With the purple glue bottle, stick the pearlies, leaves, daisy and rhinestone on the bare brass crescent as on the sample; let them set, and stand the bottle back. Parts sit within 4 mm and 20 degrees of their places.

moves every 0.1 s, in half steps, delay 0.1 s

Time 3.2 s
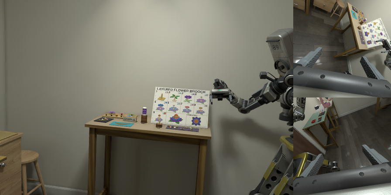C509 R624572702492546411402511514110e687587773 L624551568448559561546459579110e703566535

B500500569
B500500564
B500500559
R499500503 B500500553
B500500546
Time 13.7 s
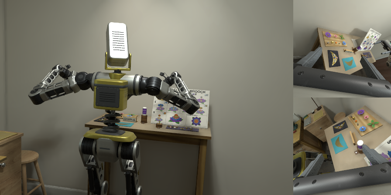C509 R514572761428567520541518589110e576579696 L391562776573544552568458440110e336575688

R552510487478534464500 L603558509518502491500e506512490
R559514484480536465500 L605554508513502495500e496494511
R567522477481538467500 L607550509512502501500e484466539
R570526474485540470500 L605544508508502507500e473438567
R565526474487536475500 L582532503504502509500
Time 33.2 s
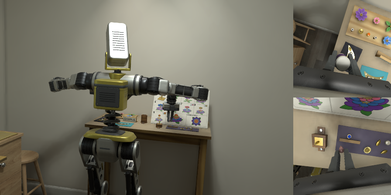C509 R547615747499600506599500516013e587557683 L415597790504592538600500490030e349562739

R389474511525512505500
R380490511525512505500e479516564
R377498510521514505500
R377500508514514506500
R376500507505514506500
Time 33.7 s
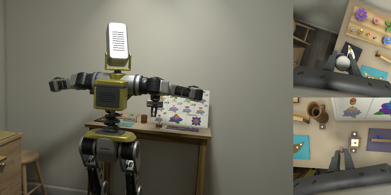C509 R516610750498596528600501505013e582560697 L415597790503592538600500490030e349562739

R377500504496516504500
R378502503486516503500
R379502500481514503500
R383500498478512500500e387506579
R391502497475510499500
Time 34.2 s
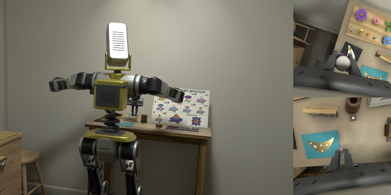C509 R482610751498598518599503490013e556568727 L415597790503592538600500490030e349562739

R409516497478510500500 L500500500
R427532497482508500500
R453544497487506502500
R477548498492504502500
R491542500
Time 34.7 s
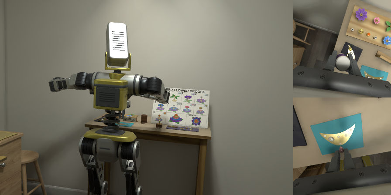C509 R462618750500600501598500482013e533572737 L415597790504592538600500490030e349562739

R497532499500500500500
R500518500
hold
hold
hold
R501508502500496500500
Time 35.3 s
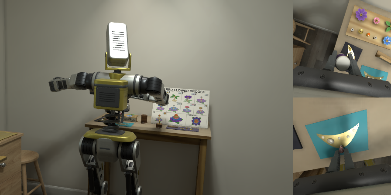C509 R461624750500600500598500482013e532575736 L415597790504592538600500490030e349562739

R501518502500494500500
R501518502
R500514500
R500510500
R500506500500500500510
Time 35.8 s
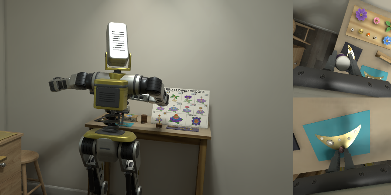C509 R461627750500600500599500484013e532576735 L415597790504592538600500490030e349562739

R500504500500500500506
hold
hold
R500498500
R500482500
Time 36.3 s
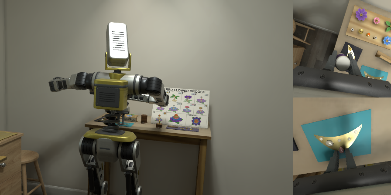C509 R461628750500600500599500484019e532577735 L415597790504592538600500490030e349562739

R503462501500502500500
R512444501504508500500
R526434503509514500500
R559440502512522501500e558456495
R591454503517528503506e592452478
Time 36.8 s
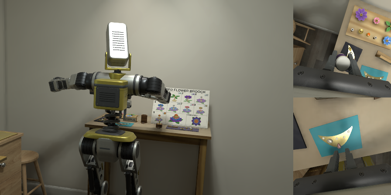C509 R466615751500600505597501477019e535572736 L415597790504592538600500490030e349562739

R614474503521532505500
R623492503521536505500
R625498504519538506500
R627500503517540507500
R629500502514542506500
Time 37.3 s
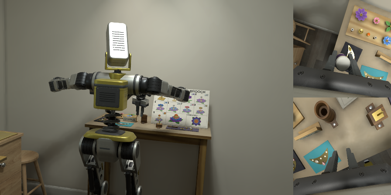C509 R498610751499597524584514447025e564565721 L415597790504592538600500490030e349562739

R629500502509542504500
R630500500505542502500
R631502497500544500500e545466406
R631502497494544496500
R631500497492544493500
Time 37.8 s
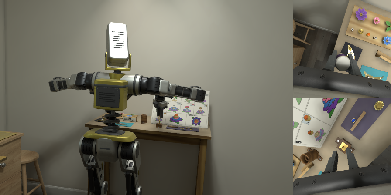C509 R534610751508596528555519419025e584560691 L415597790504592538600500490030e349562739

R631500494489544492500
R631500493486542489500
R625500495487538487500
R618500494488534486500
R605504494489528488500
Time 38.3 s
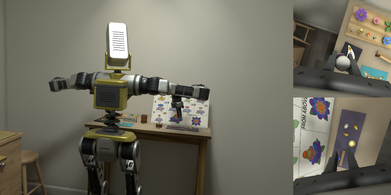C509 R570610749524596511521506402025e587555679 L415597790504592538600500490030e349562739

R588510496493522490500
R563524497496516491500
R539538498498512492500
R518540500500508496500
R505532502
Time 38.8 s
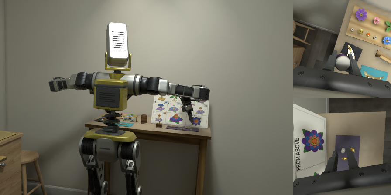C509 R588616748533594501503500400025e587556678 L415597790504592538600500490030e349562739

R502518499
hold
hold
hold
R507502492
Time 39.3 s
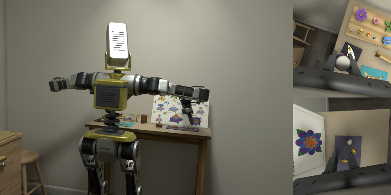C509 R589619748533594501503500400025e587557678 L415597790504592538600500490030e349562739

R515504486499502498500
R521506478499504498500
R526508476
R526508476502502499500
R520506481
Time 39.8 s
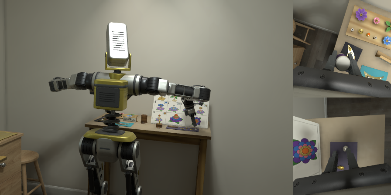C509 R593621744534594500501500400025e588556674 L415597790504592538600500490030e349562739

R511510490500502500500
R504514496
R500518500
R500520500
R500516500
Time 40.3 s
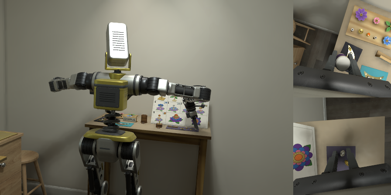C509 R596624741534594500499500400025e588556672 L415597790504592538600500490030e349562739

R498510501
R498506501
R500502500500500500486
hold
hold
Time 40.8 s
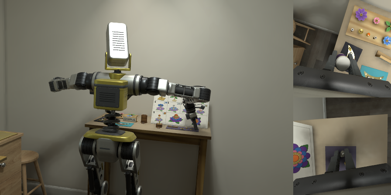C509 R596627741534594500499500400015e588557672 L415597790504592538600500490030e349562739

hold
R500498500500500500495
R500482500
R498462501500498500500
R486444503502494504500
R467434505504490507500
R434442511508486512500
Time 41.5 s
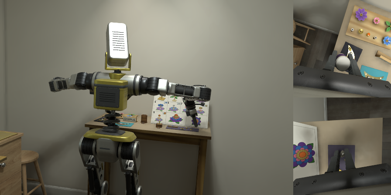C509 R594619742533594501502501400015e588555671 L415597790504592538600500490030e349562739

R400460515510482515500
R379482518511478517500e501496511
R369496521513476518500e501498520
R367500520515476517500e497506530
R366500518513474513500e496520540
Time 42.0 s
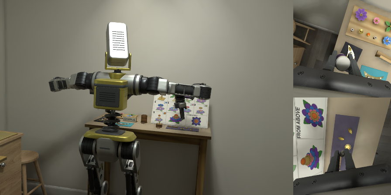C509 R567610746519597516519512403015e588553672 L415597790504592538600500490030e349562739

R368500517512472510500e490526556
R370500518512474505500e483528573
R372500517509474500500e472530592
R372500517504474496500e456532612
R374500516502476490500e436530626
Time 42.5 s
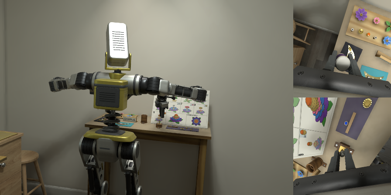C509 R531610751507595530541524412015e584560691 L415597790503592538600500490030e349562739

R376500515500478487500e415524630
R375500514496478484500
R374498512494480483500e381492620
R377500510491482482500e373456609
R386502510491484482500e370440588 L500500500
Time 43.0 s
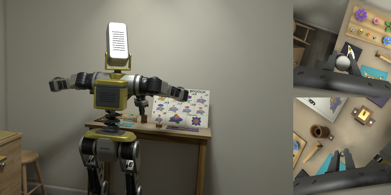C509 R496610755513595529562515423015e559564726 L415597790503592538600500490030e349562739

R402512509493486486500e387456559
R419524507495488489500e403488535
R446540505496490493500
R470548504498492496500
R487544502
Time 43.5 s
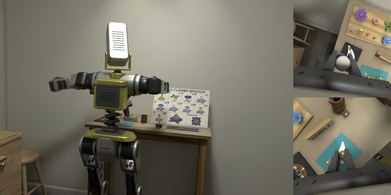C509 R472613758523594525571502430015e531557741 L415597790503592538600500490030e349562739

R497534499500498500500
R499520498
hold
hold
hold
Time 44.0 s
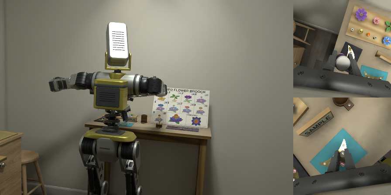C509 R470623758523594526573500432015e528561741 L415597790504592538600500490030e349562739

R501508502500510500500
R501518502500518500500
R500518500
R500514500
R500508500
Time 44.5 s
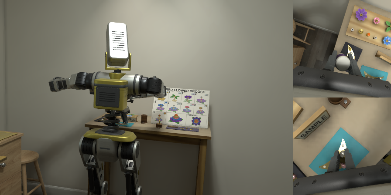C509 R470626758525594524568500426015e527563740 L415597790504592538600500490030e349562739

R500506500500500500510
R500504500500502500506
hold
hold
R500498500
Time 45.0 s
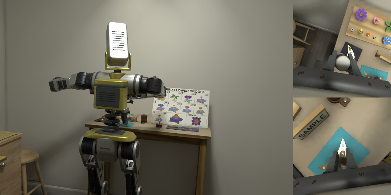C509 R470627758525594523567500426021e527564740 L415597790504592538600500490030e349562739

R500482500
R503462501500498500500
R512444501499496503500
R526434498500494504500
R559442497501490506500
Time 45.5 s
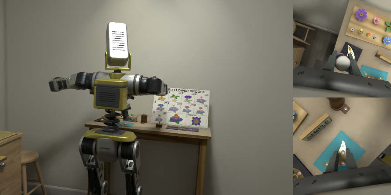C509 R472617758523594524569501427021e529560741 L415597790504592538600500490030e349562739

R591458494501486511500
R612478491502486513500
R621494491502484513500
R622500493503482510500e633486395
R623500492504484507500
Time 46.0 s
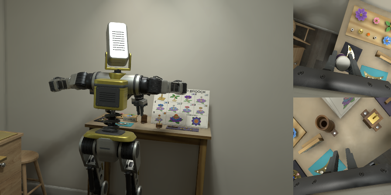C509 R499610756510596528578510438021e560554727 L415597790504592538600500490030e349562739

R625500491503484505500
R625500491501484502500
R627500490501484497500
R628500492502484495500
R630500491502486490500
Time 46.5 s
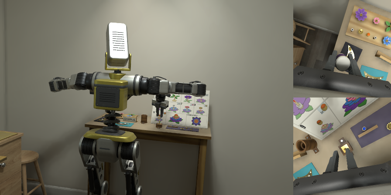C509 R530610754503595531585514450021e585551692 L415597790504592538600500490030e349562739

R628502492501486488500
R623502492500486487500
R616500491498488487500
R604502493499492489500
R589510494500494491500
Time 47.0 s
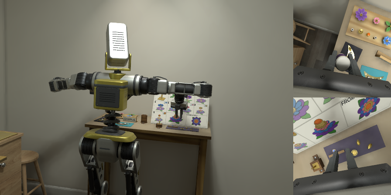C509 R568610751508595532592505462021e588550668 L415597790504592538600500490030e349562739

R564526494499494494500
R538538496500496496500
R519540497500498496500
R506532499
R500518500
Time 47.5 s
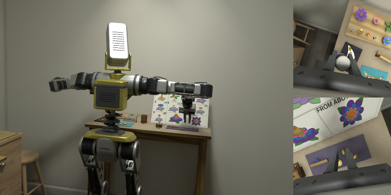C509 R580618749512594532594500465021e588550663 L415597790504592538600500490030e349562739

hold
hold
R498514501
R498530501
R500532500
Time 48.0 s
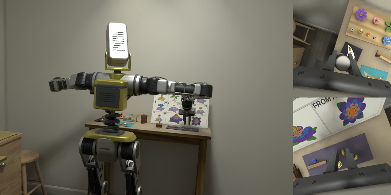C509 R580622750512594532594500465021e588550664 L415597790504592538600500490030e349562739

R500524500
R500516500
R500508500
R500504500
R500502500500500500488
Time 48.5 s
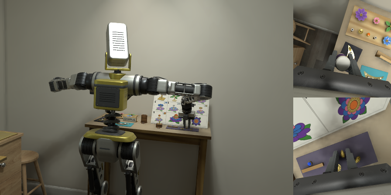C509 R580627750512594532594500465021e588552666 L415597790504592538600500490030e349562739

hold
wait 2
R500498500
R500482500
R496462502500498500500
R486442503500494500500
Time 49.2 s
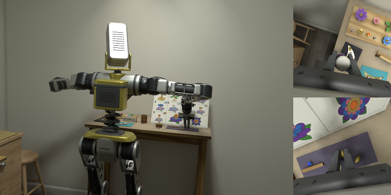C509 R580626750512594532594500465012e588551665 L415597790504592538600500490030e349562739

R468432503497488499500
R437442507496484497500e504490516
R401462512498480496500e503492541
R380482515498476496500e501498560
R373494515498474496500e495502579
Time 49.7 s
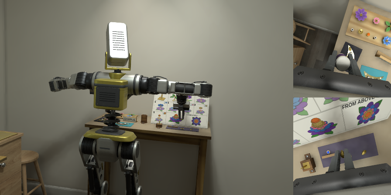C509 R569611751510594532597498475012e588549668 L415597790504592538600500490030e349562739

R370500514498470496500
R370500514496468497500
R371500516496468497500
R371502516497468499500
R369502515498468501500e450504606
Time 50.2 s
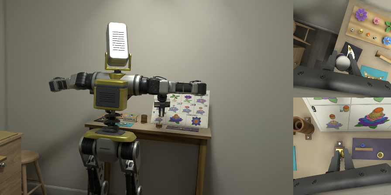C509 R530609756504595531600494506012e584550694 L415597790503592538600500490030e349562739

R369500515498466501500e437498606
R369498515499466503500
R368500513498468505500
R368500513498468505500
R369500515501468506500
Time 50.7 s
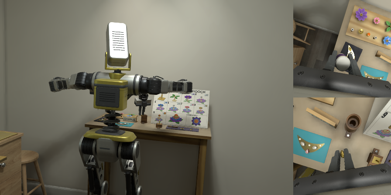C509 R494610760494595529593495536012e566552722 L415597790503592538600500490030e349562739

R373498515501470506500e409506559
R381500513501474506500e411500549
R395512510501480506500
R415524509503484505500
R445540505502486504500
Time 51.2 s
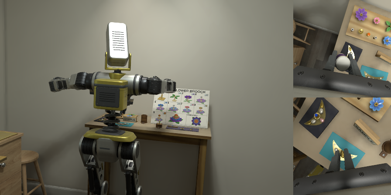C509 R460611764482595526581499559012e541554738 L415597790503592538600500490030e349562739

R470550504502490504500
R487544502
R498534501501498502500
R502518499500498500500
R503506501
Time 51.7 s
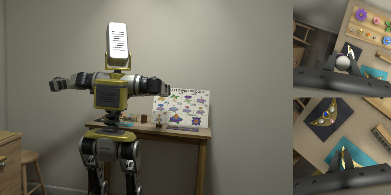C509 R451622765477594525576500565012e534561739 L415597790504592538600500490030e349562739

hold
hold
R500510500500496500500
R501520502500492500500
R501520502
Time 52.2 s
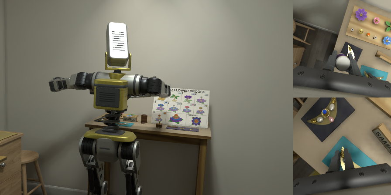C509 R452623765477594525575500567012e534562739 L415597790504592538600500490030e349562739

R501514502
R500510500
R500506500500500500510
R500504500500500500505
R500498500
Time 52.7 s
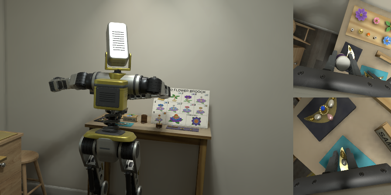C509 R452627765477594525573500568020e534564739 L415597790504592538600500490030e349562739

R500480500
R504460500500504500500
R517442498498512501500
R533430495497520499500
R569440490497530499500
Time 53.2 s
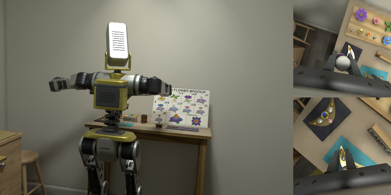C509 R454617765478594525577501564017e536560739 L415597790504592538600500490030e349562739

R604460484497538499504e587470468
R626482479496542500500
R632494478496548500500
R634500477498552501500
R637502478498554501500
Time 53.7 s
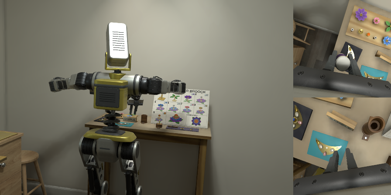C509 R485609760489595529596502529021e558554728 L415597790504592538600500490030e349562739

R637504478498556501500e582490409
R636502476498556501500
R636502476497558499500
R636502476496558500500
R636500476497558499500
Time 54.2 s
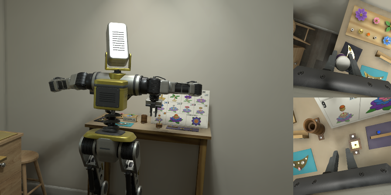C509 R523610753504595530597504475021e581553702 L415597790504592538600500490030e349562739

R635500475498556496500
R635502475498554496500
R635502475498552496500
R631500475498550496500
R625500477499544494500
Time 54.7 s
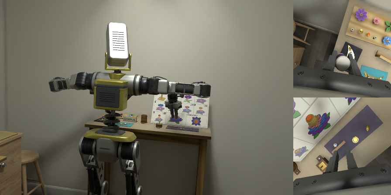C509 R560610746520596522571502430021e588551675 L415597790504592538600500490030e349562739

R613502479499536494500
R597508483502530495500
R570524487503522496500
R545538491501516497500
R522540495501510497500
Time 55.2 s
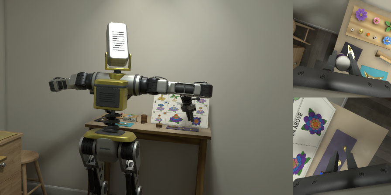C509 R586614741529595515547500412021e588550663 L415597790504592538600500490030e349562739

R506534499501506497500
R500518500
R500506500
hold
hold
R497516499
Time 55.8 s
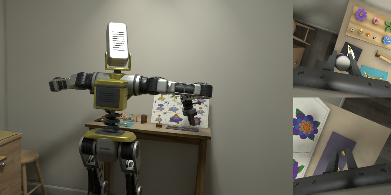C509 R588619740531594515544500410021e588551664 L415597790504592538600500490030e349562739

R497530499
R500530500
R500524500
R500516500
R500510500
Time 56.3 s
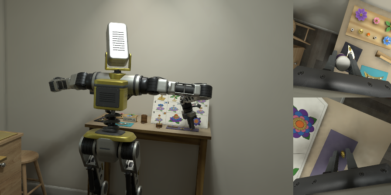C509 R588625740531594515544500410021e588552666 L415597790504592538600500490030e349562739

hold
R500502500500500500488
hold
hold
hold
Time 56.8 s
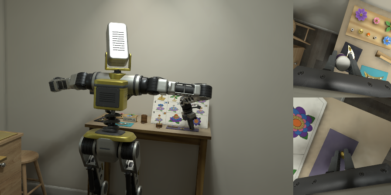C509 R588627740531594515544500410012e588552666 L415597790504592538600500490030e349562739

R500496500
R500480500500496500500
R496460500498492501500
R484442504496478500500
R466432508495462498500
